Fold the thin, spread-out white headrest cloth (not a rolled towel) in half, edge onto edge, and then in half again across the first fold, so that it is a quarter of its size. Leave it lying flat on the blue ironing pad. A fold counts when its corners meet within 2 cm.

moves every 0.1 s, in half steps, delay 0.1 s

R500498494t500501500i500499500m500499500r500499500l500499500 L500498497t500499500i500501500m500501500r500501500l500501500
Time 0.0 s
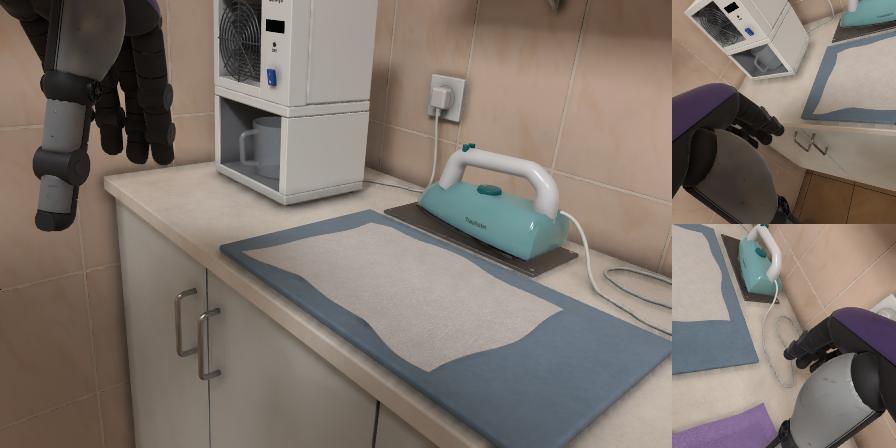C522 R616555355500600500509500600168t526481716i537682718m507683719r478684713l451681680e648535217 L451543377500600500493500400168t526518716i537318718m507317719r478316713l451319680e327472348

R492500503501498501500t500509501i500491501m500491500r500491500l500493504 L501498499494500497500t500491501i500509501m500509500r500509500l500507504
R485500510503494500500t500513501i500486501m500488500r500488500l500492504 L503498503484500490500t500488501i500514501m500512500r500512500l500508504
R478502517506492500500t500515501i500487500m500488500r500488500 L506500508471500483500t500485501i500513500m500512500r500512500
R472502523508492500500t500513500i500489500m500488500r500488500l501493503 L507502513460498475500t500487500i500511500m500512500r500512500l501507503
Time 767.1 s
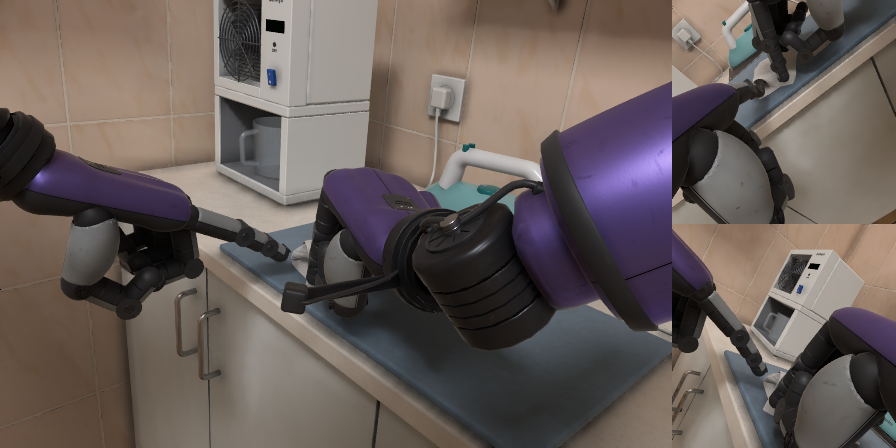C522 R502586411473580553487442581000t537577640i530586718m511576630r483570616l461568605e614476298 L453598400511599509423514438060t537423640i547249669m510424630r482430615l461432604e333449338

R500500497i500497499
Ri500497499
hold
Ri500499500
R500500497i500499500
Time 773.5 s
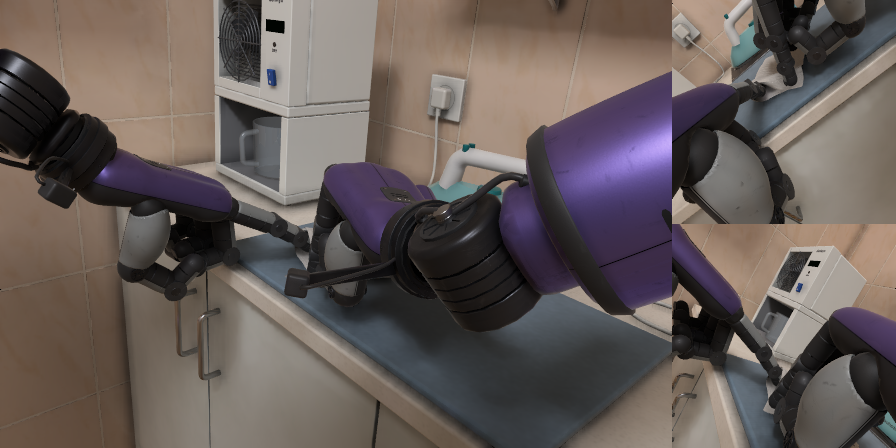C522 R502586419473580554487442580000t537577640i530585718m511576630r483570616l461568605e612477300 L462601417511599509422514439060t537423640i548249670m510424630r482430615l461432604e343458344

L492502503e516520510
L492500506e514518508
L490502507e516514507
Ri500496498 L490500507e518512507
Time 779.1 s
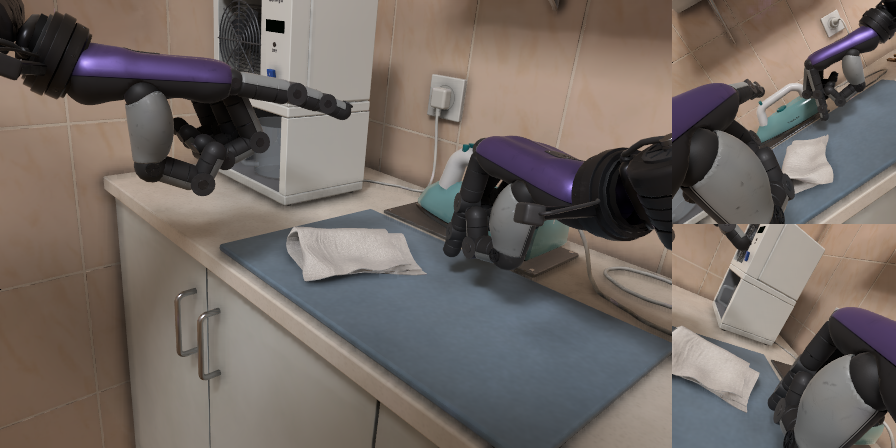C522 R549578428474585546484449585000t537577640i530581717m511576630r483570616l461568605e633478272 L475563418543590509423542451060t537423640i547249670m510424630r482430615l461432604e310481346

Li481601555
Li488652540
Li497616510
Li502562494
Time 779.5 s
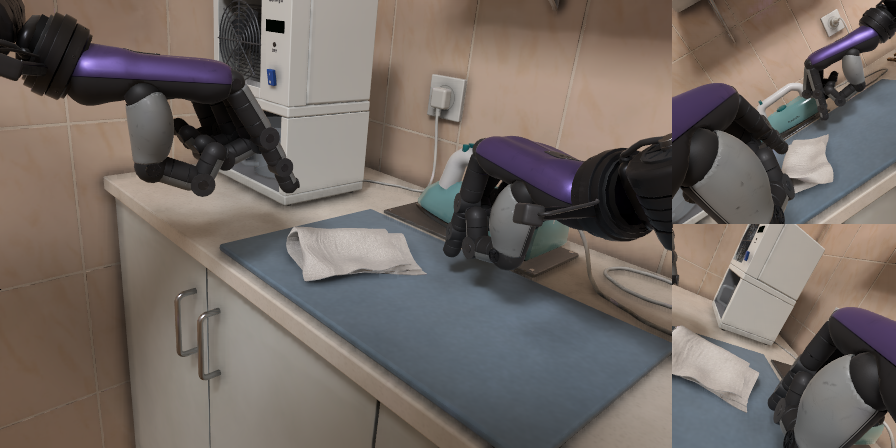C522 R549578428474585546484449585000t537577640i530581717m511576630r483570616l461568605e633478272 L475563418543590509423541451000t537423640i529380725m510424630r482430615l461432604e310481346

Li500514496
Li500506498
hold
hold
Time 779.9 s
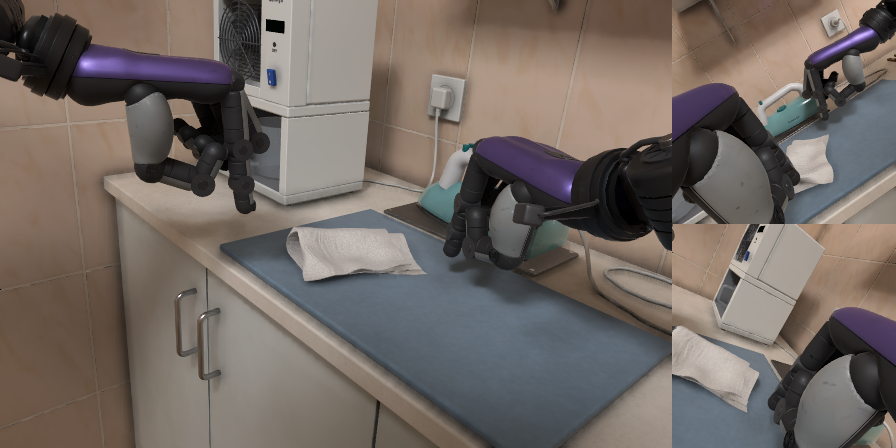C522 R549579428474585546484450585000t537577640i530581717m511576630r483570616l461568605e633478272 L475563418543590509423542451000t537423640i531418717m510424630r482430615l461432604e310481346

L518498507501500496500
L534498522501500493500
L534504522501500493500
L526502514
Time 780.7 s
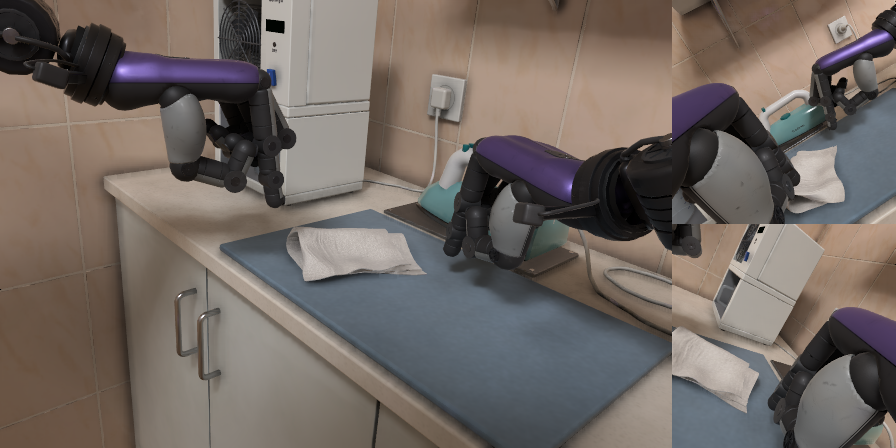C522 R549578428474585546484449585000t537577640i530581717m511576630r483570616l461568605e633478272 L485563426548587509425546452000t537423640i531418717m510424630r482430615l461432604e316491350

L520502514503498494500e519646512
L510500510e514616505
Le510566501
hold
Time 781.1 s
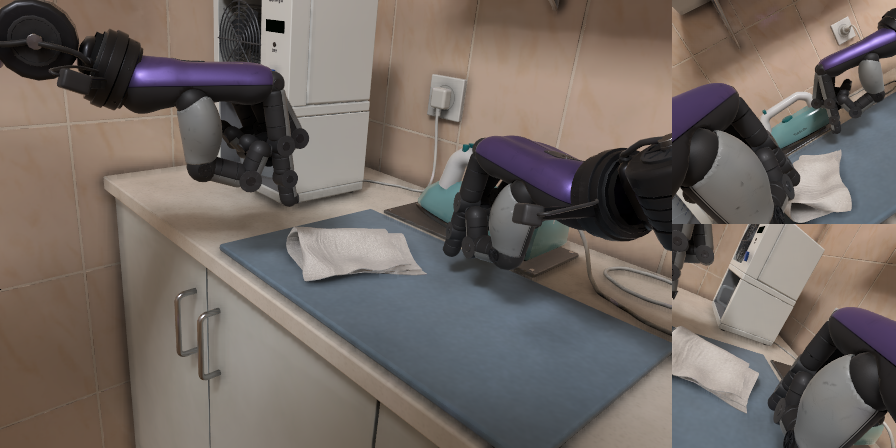C522 R549578428474585546484449585000t537577640i530581717m511576630r483570616l461568605e633478272 L488563429550586509426547452000t537423640i531418717m510424630r482430615l461432604e318511352

hold
hold
hold
hold
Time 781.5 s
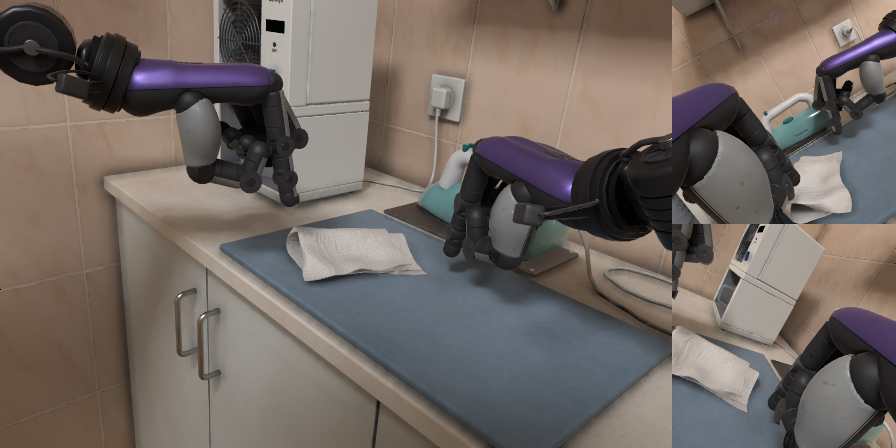C522 R549579428474585546484450585000t537577640i530581717m511576630r483570616l461568605e633478272 L488563429551586510427549453000t537423640i531418717m510424630r482430615l461432604e317512352

hold
L503496494
hold
hold
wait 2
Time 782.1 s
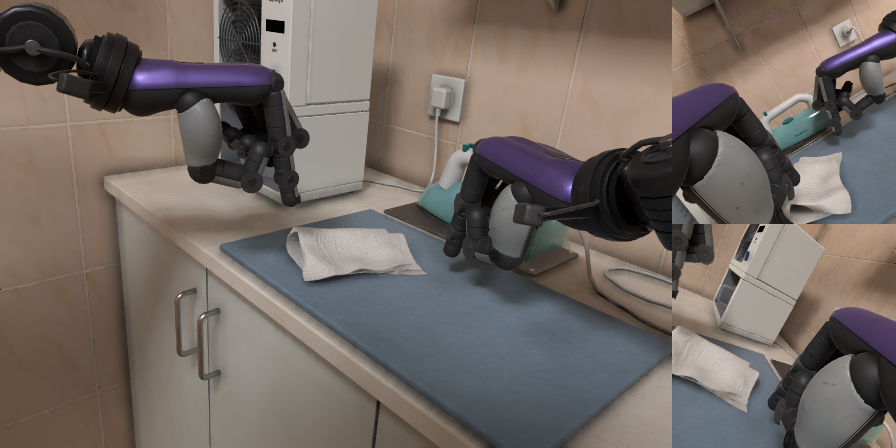C522 R549579428474585546484449585000t537577640i530581717m511576630r483570616l461568605e633478272 L489563429551586510427549453000t537423640i531418717m510424630r482430615l461432604e318512352

Le514514503
Le516500504
hold
hold
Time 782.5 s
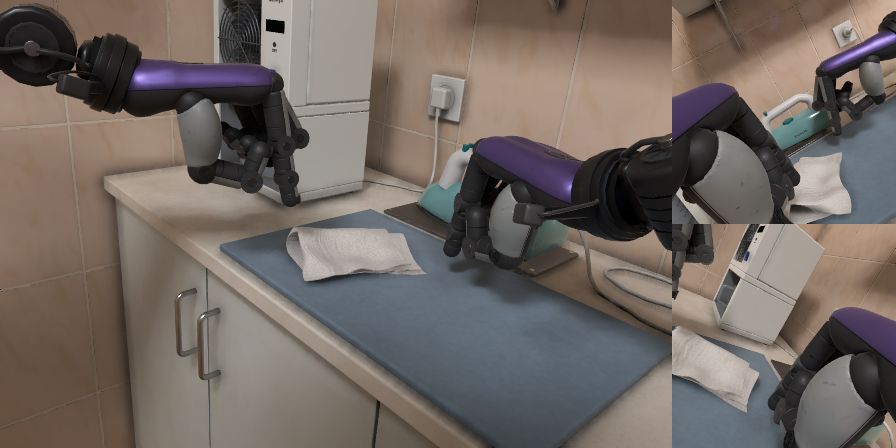C522 R549579428474585546484450585000t537577640i530581717m511576630r483570616l461568605e633478272 L489563429551586510427549453000t537423640i531418717m510424630r482430615l461432604e318510352

hold
hold
L500498494500498500500
L501498493501492501500e516506504
L501498490504486504500e516492504
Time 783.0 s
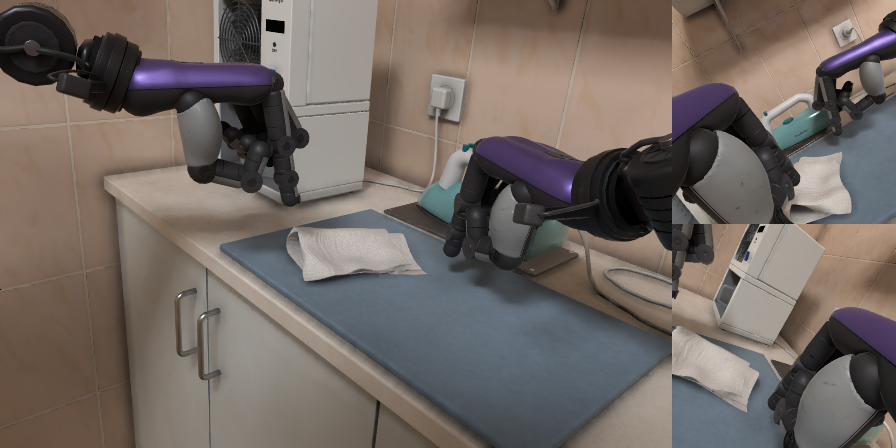C522 R549579428474585546484450585000t537577640i530581717m511576630r483570616l461568605e633478272 L489563429551586510427549452000t537423640i531418717m510424630r482430615l461432604e318508352

L503498489504484507500
L504500490504482507500
L506502491504482507500
L507502493507480507500e530552507
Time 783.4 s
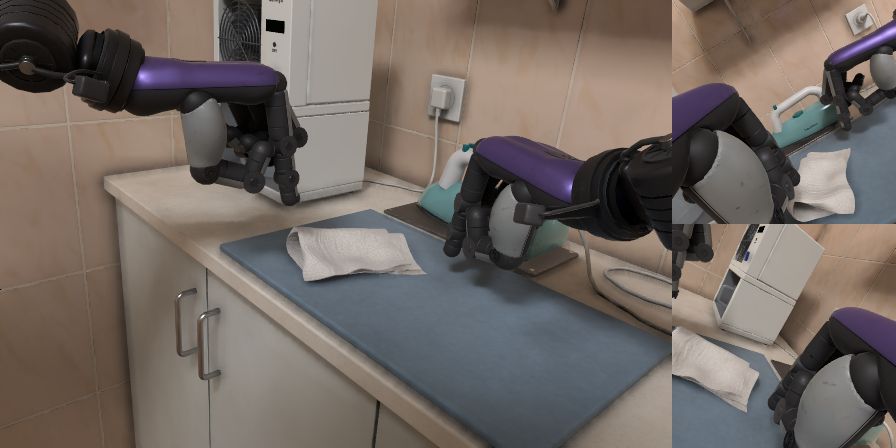C522 R549578428474585546484449585000t537577640i530581717m511576630r483570616l461568605e633478272 L489563429546587518432548445000t537423640i531418717m510424630r482430615l461432604e318509352

L510498493509474508500e538554506
L517500497509472508500
L533500509507476507500
L550506523506482508500
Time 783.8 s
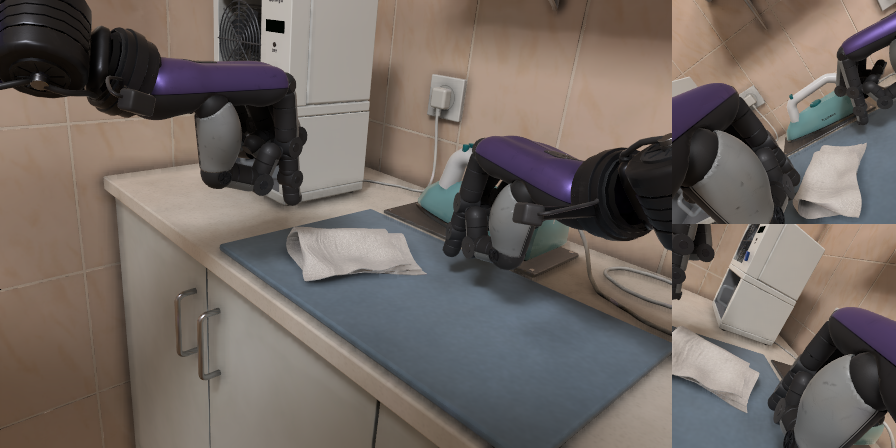C522 R549578428474585546484449585000t537577640i530581717m511576630r483570616l461568605e633478272 L490563429538588530441548435000t537423640i531418717m510424630r482430615l461432604e323518353

L564510534
L571512539
L571514539501504499500
L570516537501510496500
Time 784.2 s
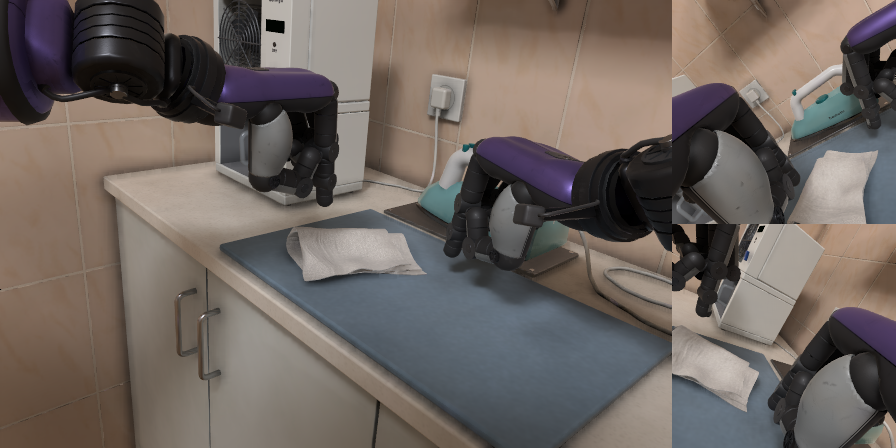C522 R549579428474585546484449585000t537577640i530581717m511576630r483570616l461568605e633478272 L502565437531589533444545431000t537423640i531418717m510424630r482430615l461432604e341518355

L571518539503516494500
L567516537503518491500
L560516530504510490500
L550516523506502491500
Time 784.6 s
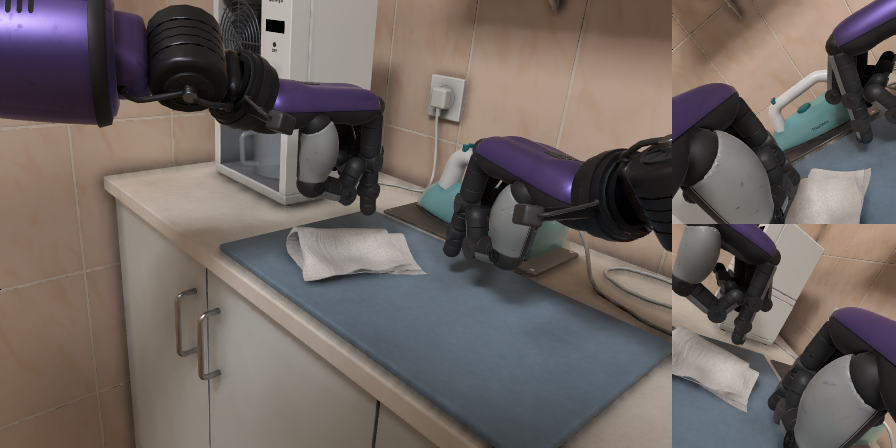C522 R549579428474585546484449585000t537577640i530581717m511576630r483570616l461568605e633478272 L518571445535590526436543437000t537423640i531418717m510424630r482430615l461432604e358515355

L543518513
L530516509
L514508503506498497500
hold
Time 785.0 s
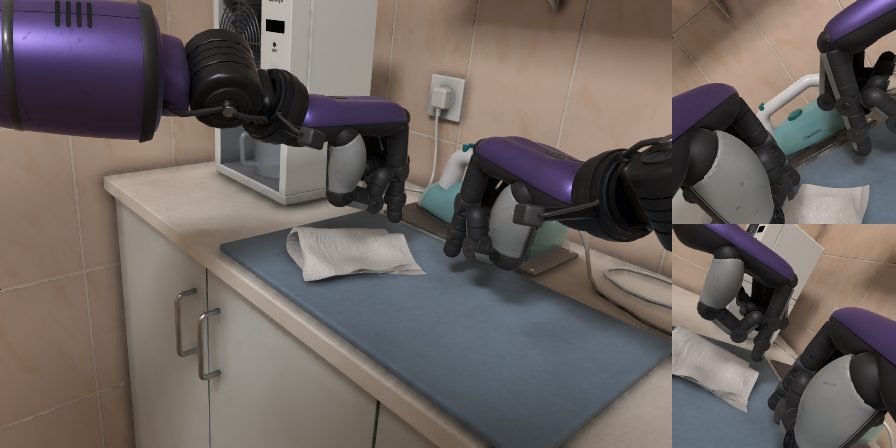C522 R549579428474585546484449585000t537577640i530581717m511576630r483570616l461568605e633478272 L528575449537589526436545438000t537423640i531418717m510424630r482430615l461432604e369517354

hold
L500500494
Ri501505502
hold
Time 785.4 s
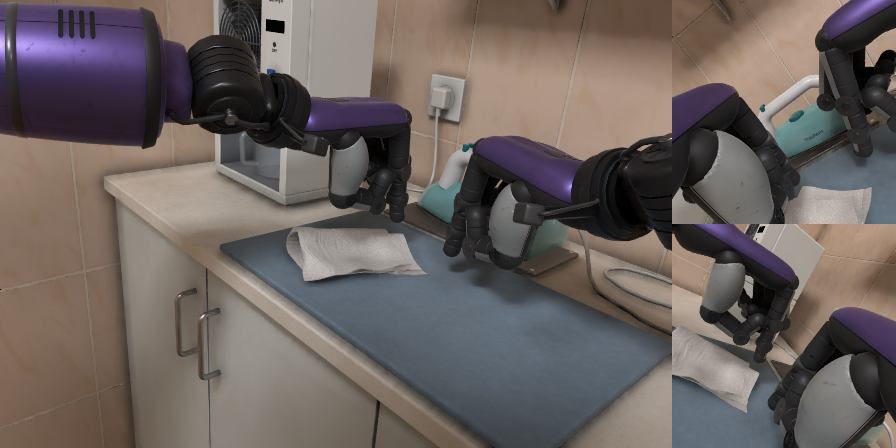C522 R549578428474585546484449585000t537577640i530581717m511576630r483570616l461568605e633478272 L528575450538588528436547439000t537423640i531418717m510424630r482430615l461432604e369518353

Ri501505502
Ri501505502
Ri501505502
Ri501505501
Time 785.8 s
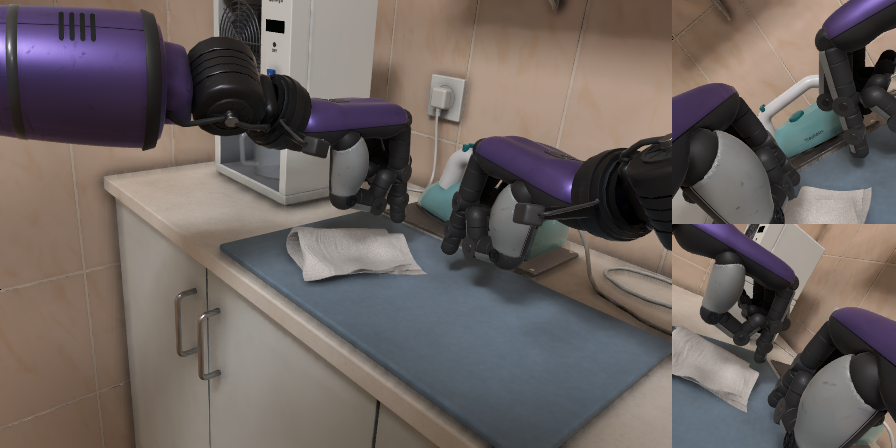C522 R549578428474585546484449585000t537577640i532587719m511576630r483570616l461568605e633478272 L529575450538588528436547439000t537423640i531418717m510424630r482430615l461432604e369519353

Ri502505501
Ri502505501
Ri502505501
Ri502505501
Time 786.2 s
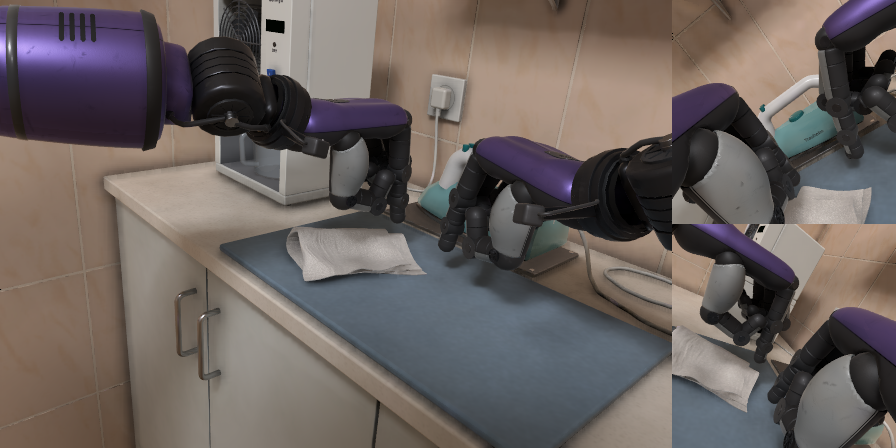C522 R549579428474585546484449585000t537577640i534593721m511576630r483570616l461568605e633478272 L529575450538588528436547439000t537423640i531418717m510424630r482430615l461432604e369519353

Ri502505501
Ri501505501
Ri501505501
R499498499i500505501
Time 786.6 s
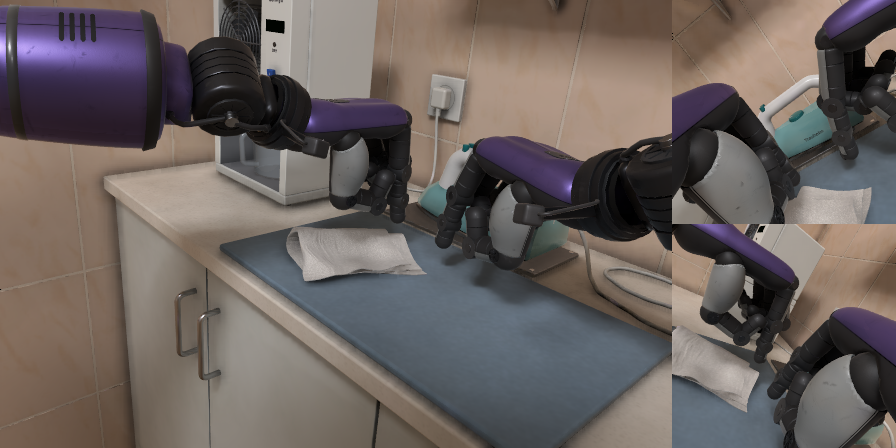C522 R549579428474585546484450585000t537577640i536600722m511576630r483570616l461568605e633478272 L529575450538588528436547439000t537423640i531418717m510424630r482430615l461432604e369519353

R493500499i500505500
R489502500i500505500e479502539
R482504502i501505500e477504544
R479506502501502499500i501505500
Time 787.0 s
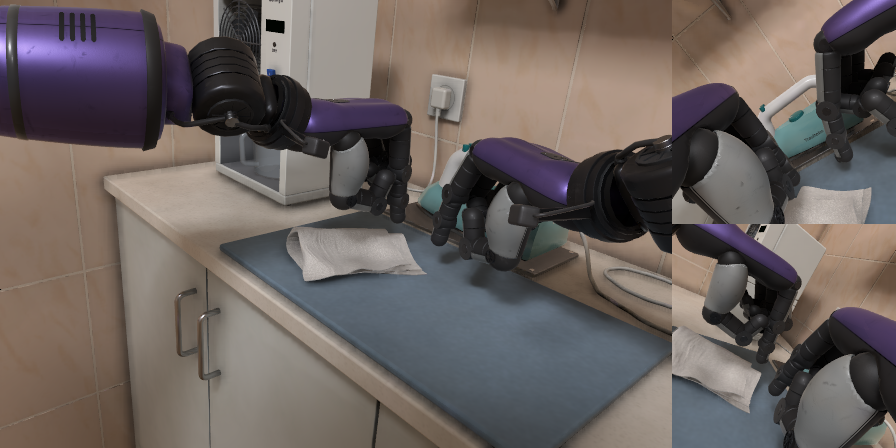C522 R548579428474585546484450585000t537577640i537606722m511576630r483570616l461568605e632477274 L529575450538588528436547439000t537423640i531418717m510424630r482430615l461432604e369519353

R479510502i500502500
R479510502i500500499
R479512502i500498499
R482512502i500498499
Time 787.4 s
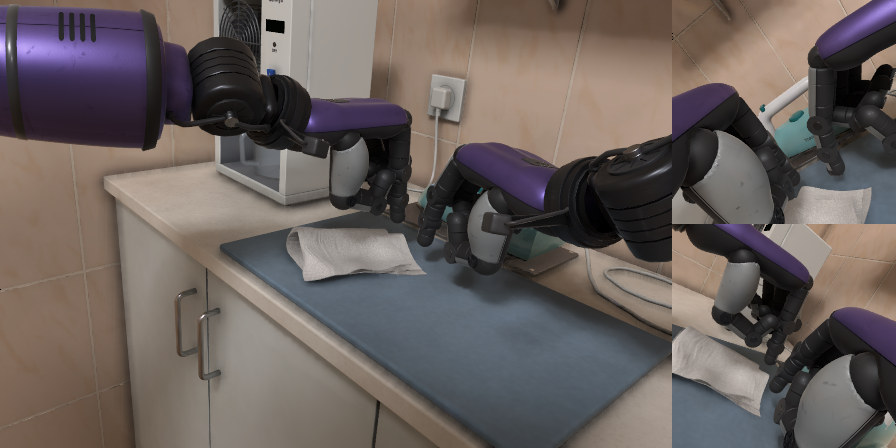C522 R543582429475585546485449585000t537577640i537610722m511576630r483570616l461568605e629477278 L529575450538588528436547439000t537423640i531418717m510424630r482430615l461432604e369519353

R486510500i500496499
R490510499i500496499
R496508499i500497499
R499506499
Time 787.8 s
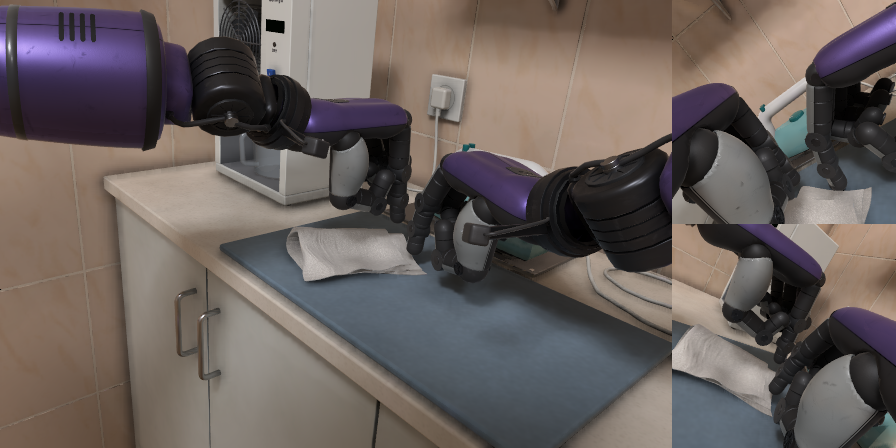C522 R540585430475585546485450585000t537577640i537605721m511576630r483570616l461568605e628479281 L529575450538588528436547439000t537423640i531418717m510424630r482430615l461432604e369519353

Ri500499499
hold
hold
hold
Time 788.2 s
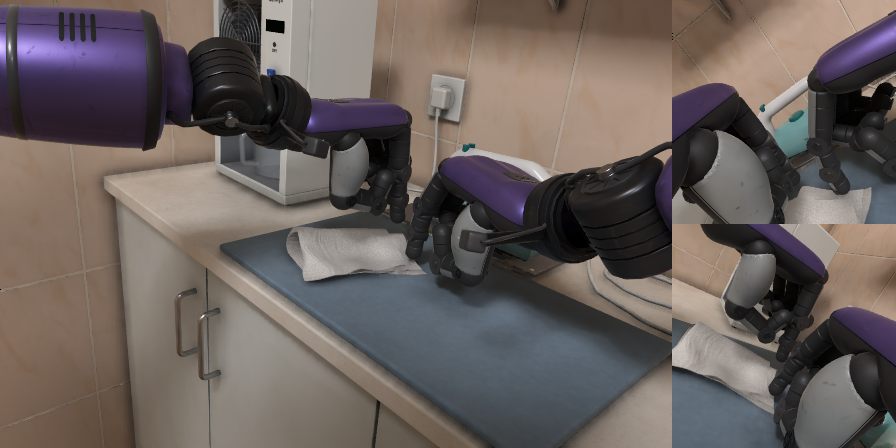C522 R540586430475585546485449585000t537577640i537603720m511576630r483570616l461568605e628480282 L529575450538588528436547439000t537423640i531418717m510424630r482430615l461432604e369519353

hold
hold
R500498497
R500500497
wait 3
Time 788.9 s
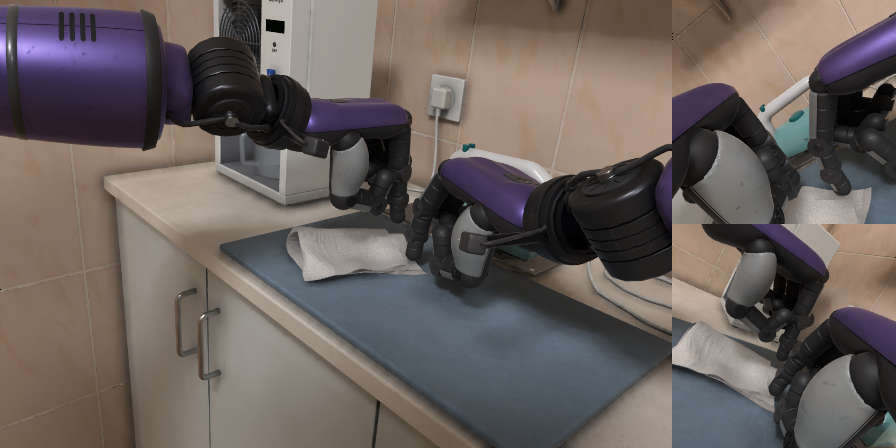C522 R540587430475585546485449585000t537577640i537604719m511576630r483570616l461568605e628480282 L529575450538588528436547439000t537423640i531418717m510424630r482430615l461432604e369519353

R500498497
hold
R499500499
hold
hold
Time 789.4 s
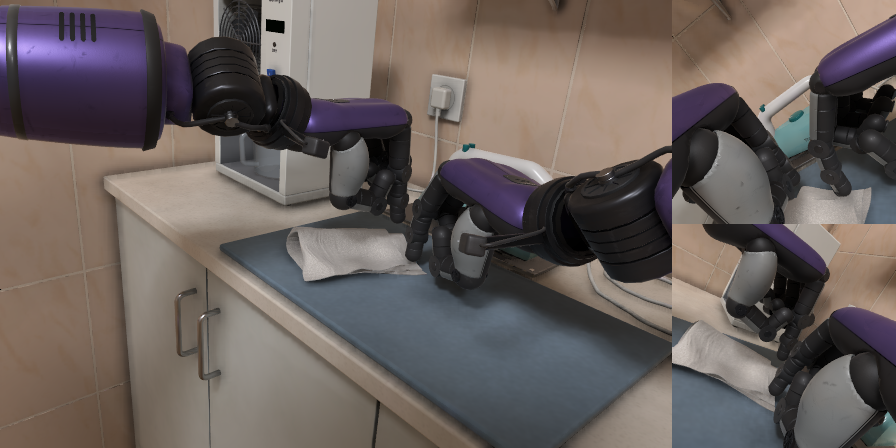C522 R539587430475585546485449585000t537577640i537604719m511576630r483570616l461568605e628481282 L529575450538588528436547439000t537423640i531418717m510424630r482430615l461432604e369519353

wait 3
R501500499
hold
R500500497
R500500497
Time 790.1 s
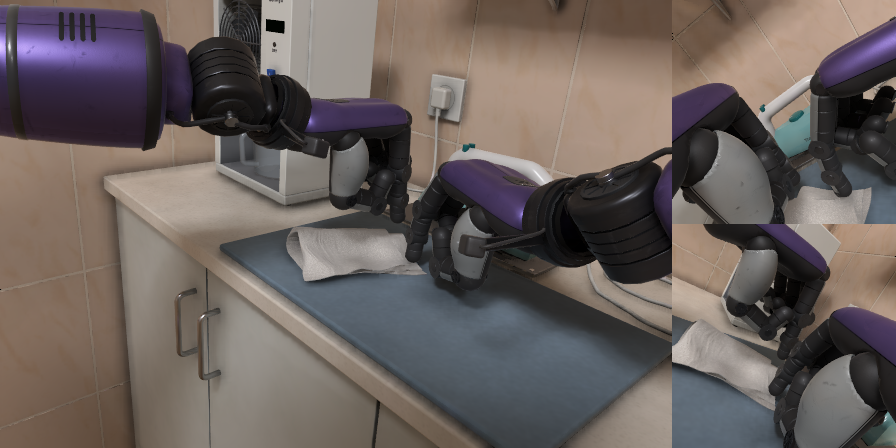C522 R540587430475585546485449585000t537577640i537604719m511576630r483570616l461568605e628481282 L529575450538588528436547439000t537423640i531418717m510424630r482430615l461432604e369519353

R500502497
hold
hold
hold
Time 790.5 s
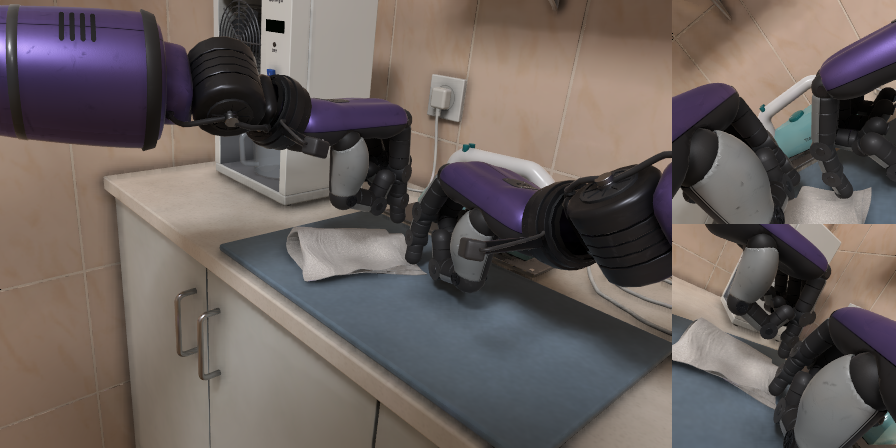C522 R540588430475585546485449585000t537577640i537604719m511576630r483570616l461568605e628482282 L529575450538588528436547439000t537423640i531418717m510424630r482430615l461432604e369519353

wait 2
R500500497
R500502497
R500504497
R500504497
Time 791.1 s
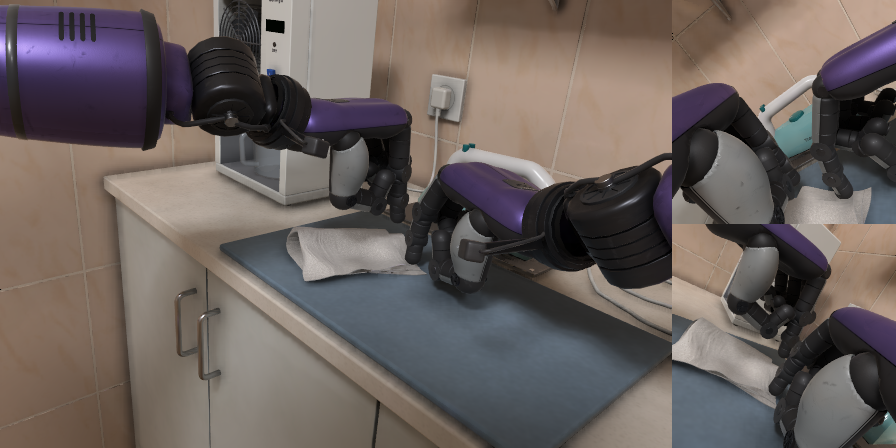C522 R540588430475585546485449585000t537577640i537604719m511576630r483570616l461568605e628482282 L529575450538588528436547439000t537423640i531418717m510424630r482430615l461432604e369519353

hold
hold
hold
R501504493
R503502491
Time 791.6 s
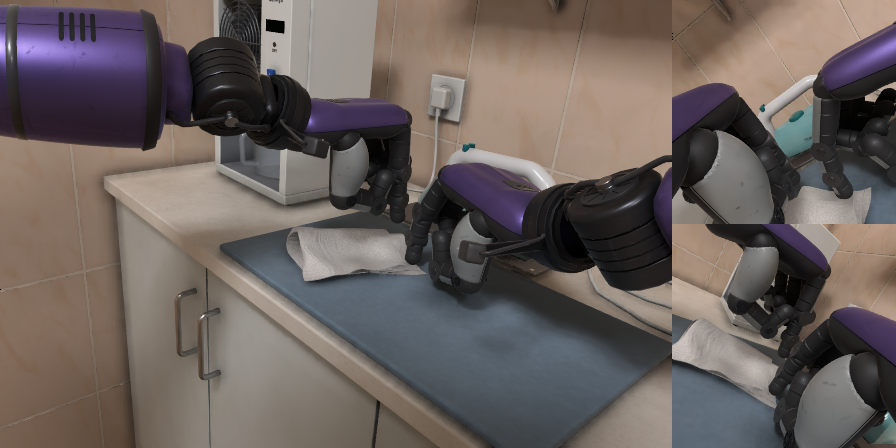C522 R540588430474585547485449585000t537577640i537604720m511576630r483570616l461568605e629483282 L529575450538588528436547439000t537423640i531418717m510424630r482430615l461432604e369519353

R504502490
R504502490
R505502489
R504502490
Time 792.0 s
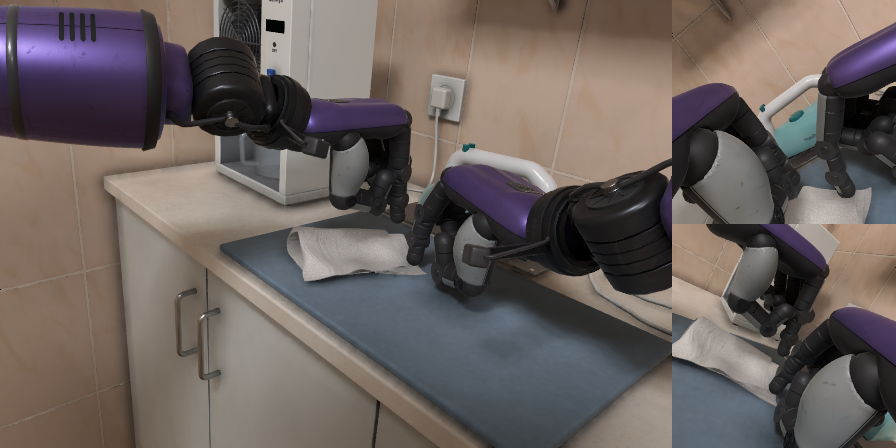C522 R540588429475585547485449585000t537577640i537607720m511576630r483570616l461568605e629483281 L529575450538588528436547439000t537423640i531418717m510424630r482430615l461432604e369519353

R503502491
R500502494
Ri499497499
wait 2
R501502493
R503500491
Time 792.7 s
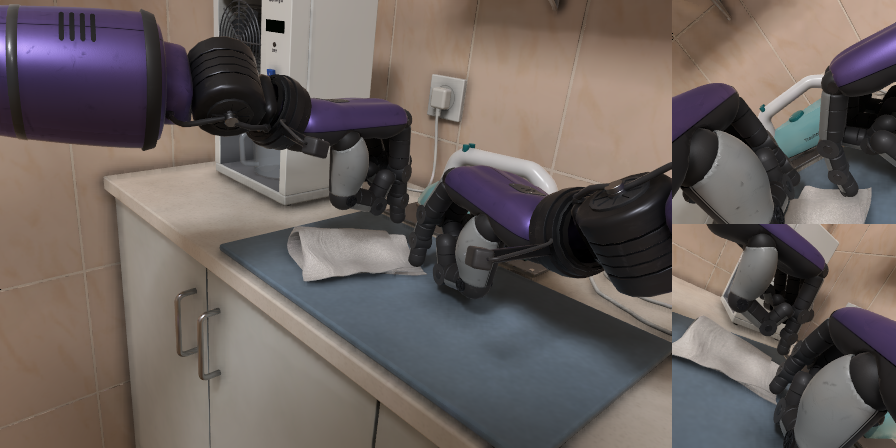C522 R541589428474585547485449585000t537577640i537607720m511576630r483570616l461568605e630483280 L529575450538588528436547439000t537423640i531418717m510424630r482430615l461432604e369519353

R503500491
R503502491
hold
hold
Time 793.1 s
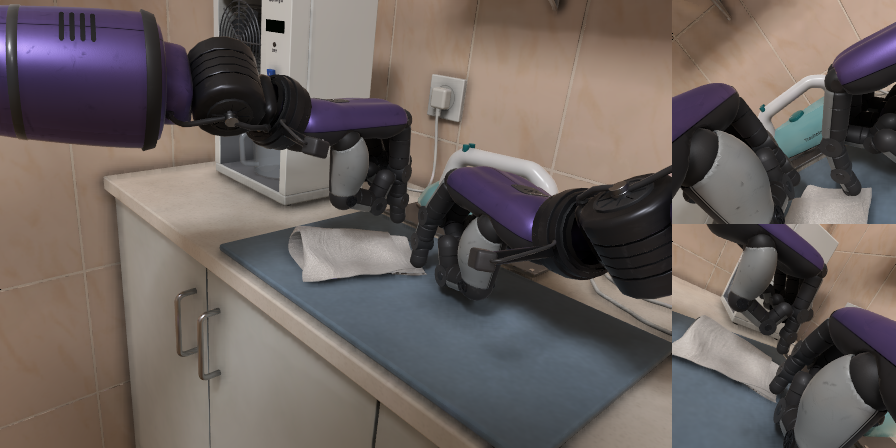C522 R541589427475585547485449585000t537577640i537607720m511576630r483570616l461568605e631483279 L529575450538588528436547439000t537423640i531418717m510424630r482430615l461432604e369519353

R500492497
R500486497
R500480497
R500474500
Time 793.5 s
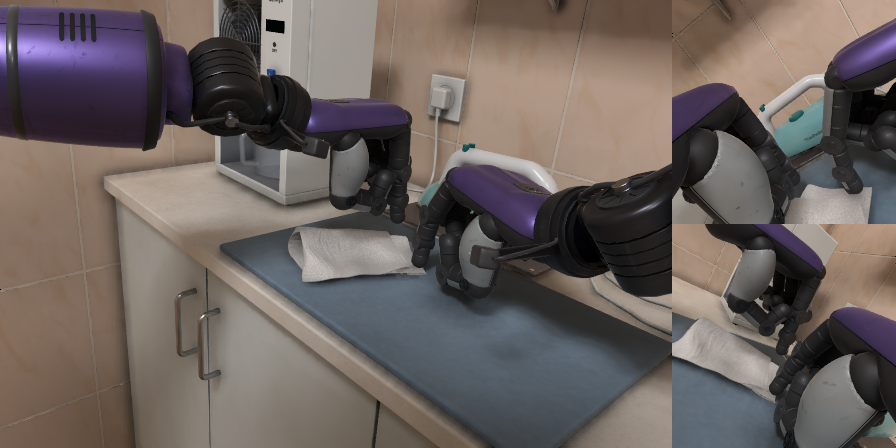C522 R542588427474585547485449585000t537577640i537604719m511576630r483570616l461568605e631482278 L529575450538588528436547439000t537423640i531418717m510424630r482430615l461432604e369519353

R501474504
R503476508
R502484507
hold
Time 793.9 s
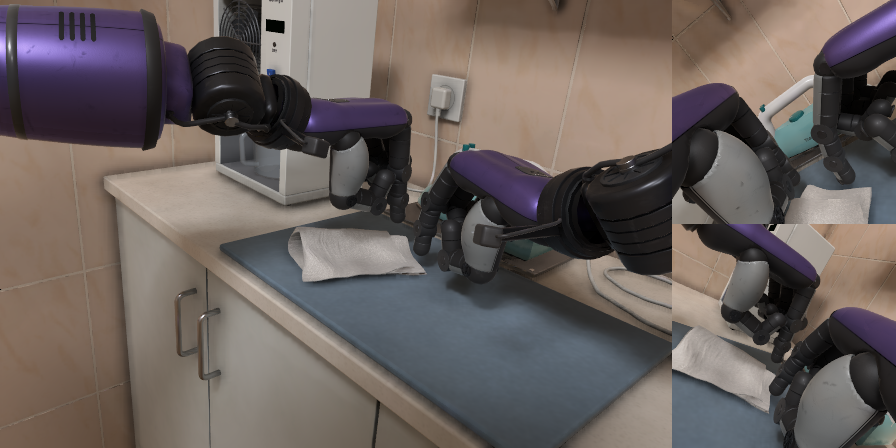C522 R542583428474585546485449585000t537577640i537604719m511576630r483570616l461568605e630479278 L529575450538588528436547439000t537423640i531418717m510424630r482430615l461432604e369518353

hold
R500494500 L499498496
R500490503
R502488507
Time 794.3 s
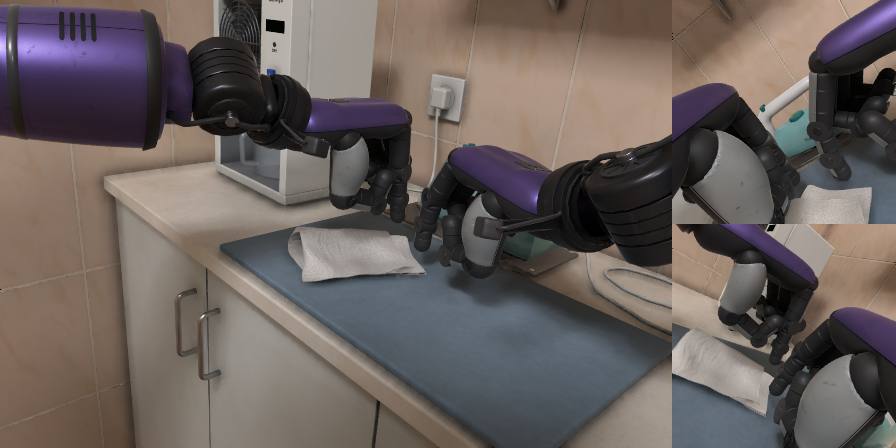C522 R542582429475585546485449585000t537577640i537604719m511576630r483570616l461568605e630478278 L529575450538588528436547439000t537423640i531418717m510424630r482430615l461432604e369518353

R503486508 L498500493
R503488506
R503490503503500500500
hold
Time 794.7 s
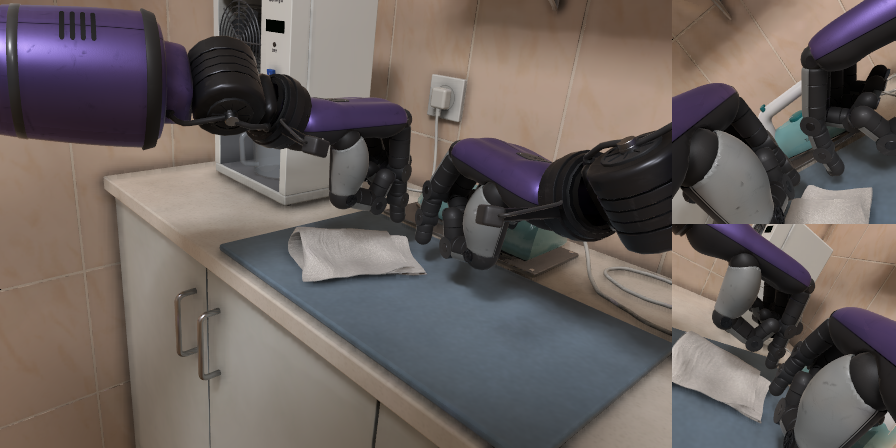C522 R542580431474585546484449585000t537577640i537604719m511576630r483570616l461568605e629477279 L528575450538588528436547439000t537423640i531418717m510424630r482430615l461432604e369518353

R501496499
hold
hold
R512498484500498497500
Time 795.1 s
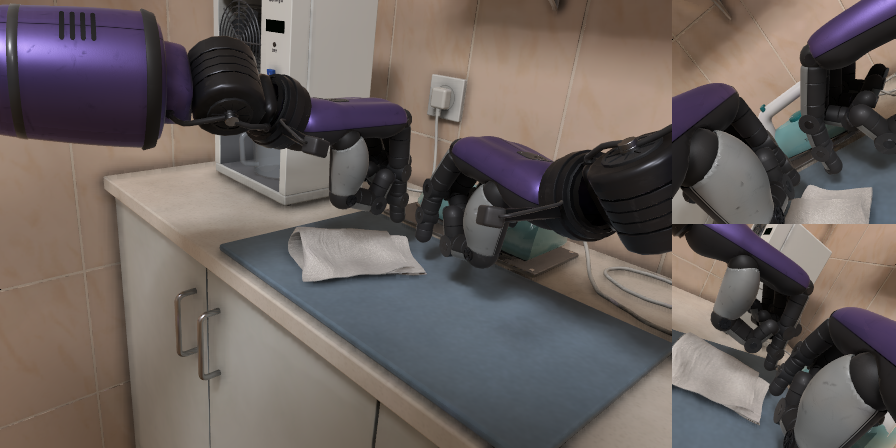C522 R542580431474584547485448584000t537577640i537604719m511576630r483570616l461568605e629478278 L528575450538588528436547439000t537423640i531418717m510424630r482430615l461432604e369518353

R528498471501492496500
R542496457504488493500
R552500450503486491500
R552500447503486491500
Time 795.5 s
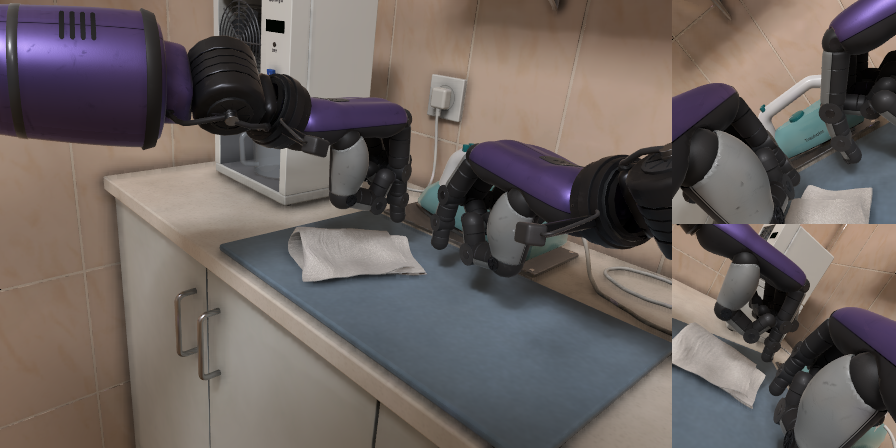C522 R549580424476585547477448582000t537577640i537604719m511576630r483570616l461568605e634480271 L529575450538588528436547439000t537423640i531418717m510424630r482430615l461432604e369518353

R553500445501484493500
R556500445501484493500
R557500447503486491500
R554498447503486491500
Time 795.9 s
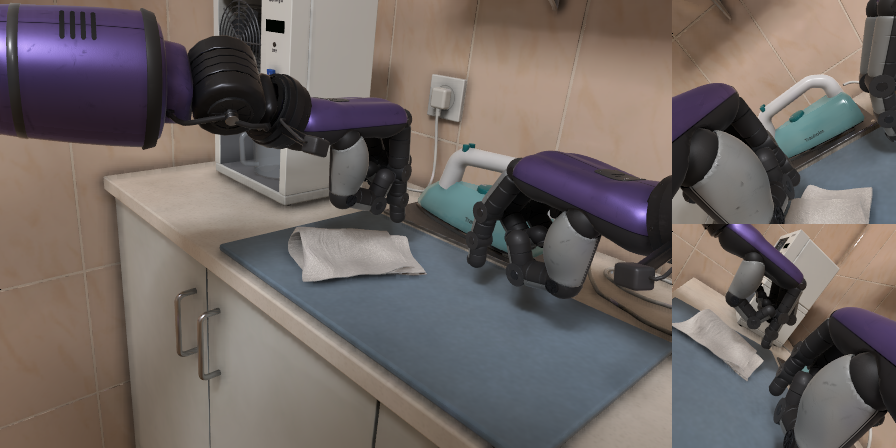C522 R560580413476585547464447577000t537577640i537604719m511576630r483570616l461568605e642488254 L529575450538588528436547439000t537423640i531418717m510424630r482430615l461432604e369518353

R553496445501484493500
R554498444500484492500
R556498445500486492500
R550498448500488492500
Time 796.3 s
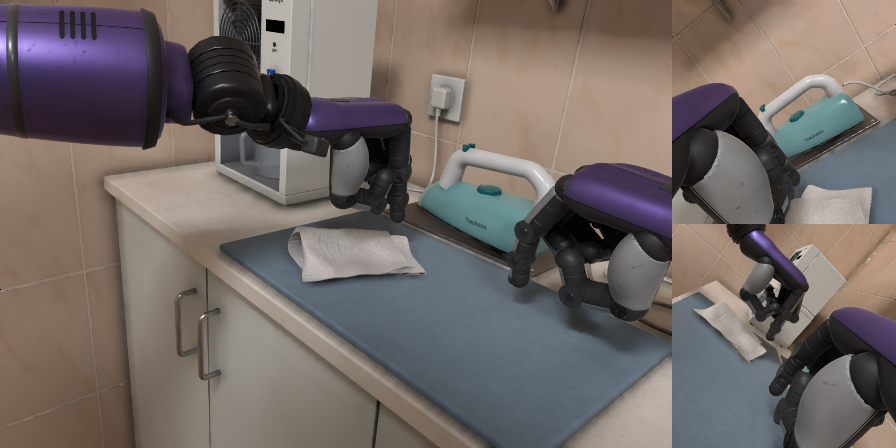C522 R572580402477585547452448571000t537577640i537604719m511576630r483570616l461568605e648499238 L529575450538588528436547439000t537423640i531418717m510424630r482430615l461432604e369518353

R545498454500488494500
R533498463500490494500e500504497
R525498471499492496500
R512496484
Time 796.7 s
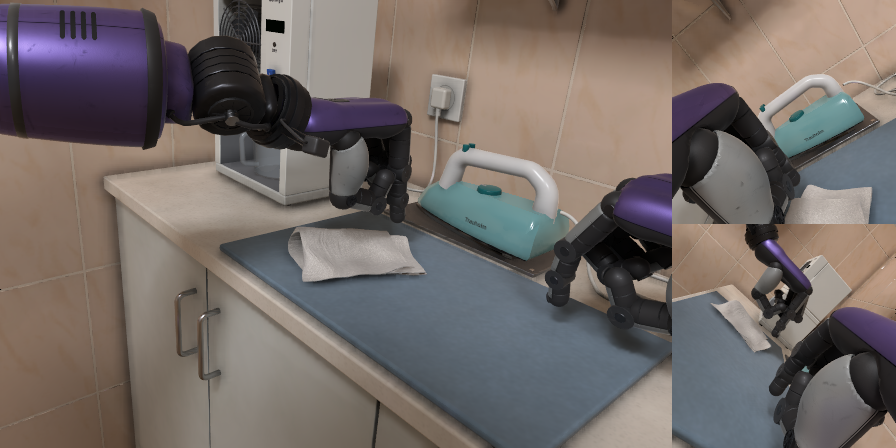C522 R580580394477585548444449565000t537577640i537604719m511576630r483570616l461568605e650506226 L529575450538588528436547439000t537423640i531418717m510424630r482430615l461432604e369518353

hold
R500500497
hold
hold
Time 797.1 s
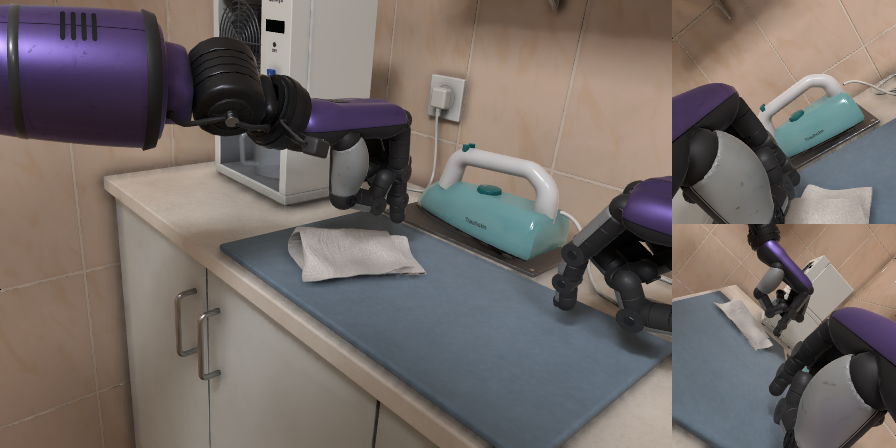C522 R581581393477586546443450565000t537577640i537604719m511576630r483570616l461568605e650506224 L529575450538588528436547439000t537423640i531418717m510424630r482430615l461432604e369518353

R500494494
R500494494
hold
hold
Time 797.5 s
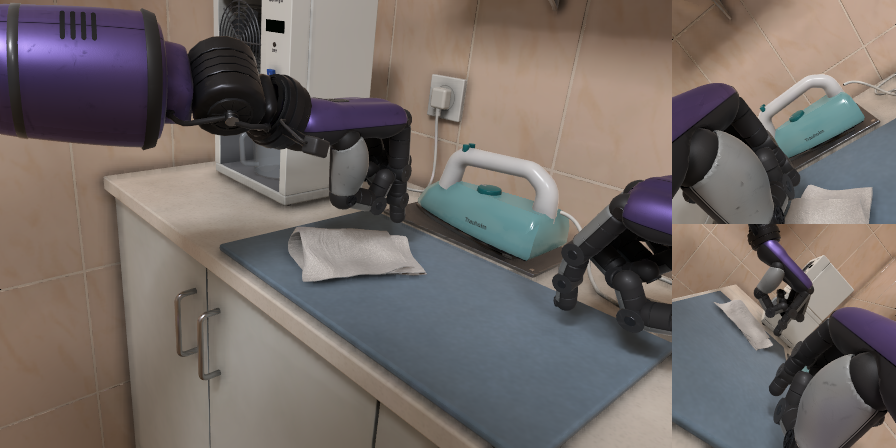C522 R581581393477586546443450565000t537577640i537604719m511576630r483570616l461568605e650506224 L529575450538588528436547439000t537423640i531418717m510424630r482430615l461432604e369518353

R500494494
hold
hold
R494496503499492499500e495488548
R492498511499482499500e491476575
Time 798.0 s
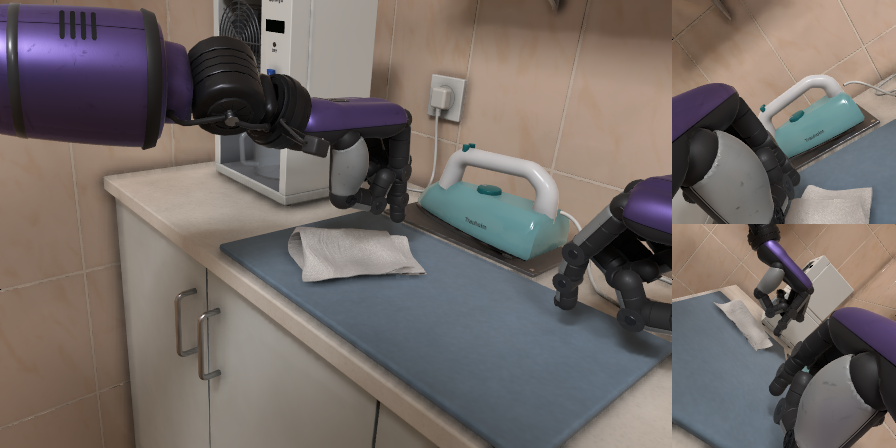C522 R581581393477586546443450565000t537577640i537604719m511576630r483570616l461568605e650506224 L529575450538588528436547439000t537423640i531418717m510424630r482430615l461432604e369518353

R488500521499474499500e487464596
R485492527500470500500e481454612
R485494519499474499500e479460605
R489496514500484497500e480468584
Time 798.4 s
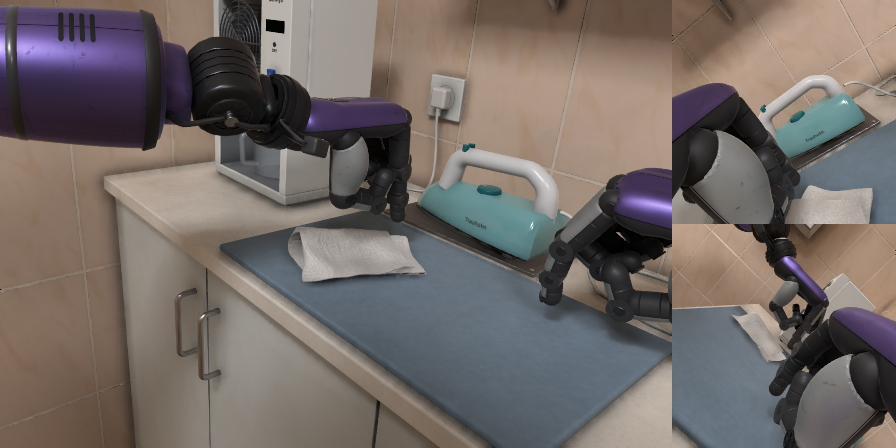C522 R578581397468586540430450552000t537577640i537604719m511576630r483570616l461568605e648502237 L529574450539588528437547439000t537423640i531418717m510424630r482430615l461432604e369519354

R494500506500494500500
hold
hold
hold
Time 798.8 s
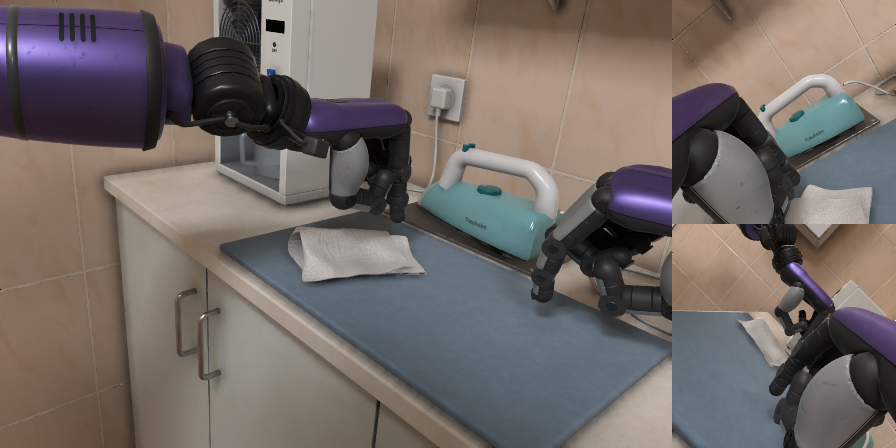C522 R577581399466586538428450548000t537577640i537604719m511576630r483570616l461568605e647498244 L529575450538588528436547439000t537423640i531418717m510424630r482430615l461432604e369519354

R493494502499508501500
R486494506496516504500e492482526
R479494507496524507500e493482521
R473492510496530510500
